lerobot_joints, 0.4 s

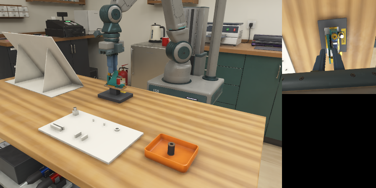R joints 42 10 22 120 -5 51 -108, 428 -148 135, 0 0 -100, -100 0 0, 16. Torso joints 452. Base. Camera 1090 413 353, -79 -50 -36, -54 84 1
{"j1.pos": 41.8, "j2.pos": 10.4, "j3.pos": 21.8, "j4.pos": 119.6, "j5.pos": -4.6, "j6.pos": 50.7, "j7.pos": -107.5, "grip.pos": 14, "t1.pos": 452.5, "forward.pos": 0.0, "left.pos": 0.0, "turn_left.pos": 0.0}

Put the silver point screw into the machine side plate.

{"j1.pos": 39.9, "j2.pos": 13.2, "j3.pos": 22.4, "j4.pos": 111.3, "j5.pos": -5.7, "j6.pos": 56.5, "j7.pos": -107.5, "grip.pos": 22, "t1.pos": 452.4, "forward.pos": -0.1, "left.pos": -0.1, "turn_left.pos": 0.0}
